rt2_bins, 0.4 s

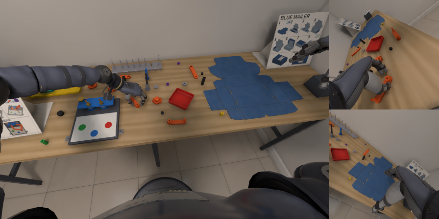R 379 -478 1128, 0 0 -100, 100 0 0, 96, tips 15 -12 123, 21 106 124, 4 106 125, -13 107 122, -28 104 102. L 557 76 834, 0 0 -100, -3 100 0, 32, tips 15 -23 125, 24 -70 125, 6 -70 125, -10 -40 66, -21 -39 60. Base. Camera 121 -10 1395, 55 -8 -83, -14 -99 0

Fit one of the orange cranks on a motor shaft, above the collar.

0 128 128 128 128 128 128 0 128 128 128 128 128 128 128 128 128 128 128 128 128 128 128 128 129 121 128 128 128 170 128 128 128 128 128 128 128 128 128 128 128 128 128 128 128 128 128 128
